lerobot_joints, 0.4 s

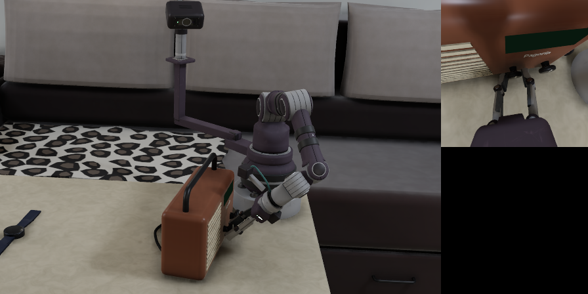R joints -55 65 10 83 66 47 -113, 213 100 47, 19 -68 -71, -81 -52 28, 27. Camera 1065 926 667, -65 -67 -35, -73 68 4
{"j1.pos": -54.6, "j2.pos": 65.3, "j3.pos": 10.0, "j4.pos": 83.3, "j5.pos": 66.4, "j6.pos": 47.1, "j7.pos": -113.3, "grip.pos": 29}

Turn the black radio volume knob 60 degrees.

{"j1.pos": -49.0, "j2.pos": 55.9, "j3.pos": 21.7, "j4.pos": 107.9, "j5.pos": 63.4, "j6.pos": 25.5, "j7.pos": -82.6, "grip.pos": 19}
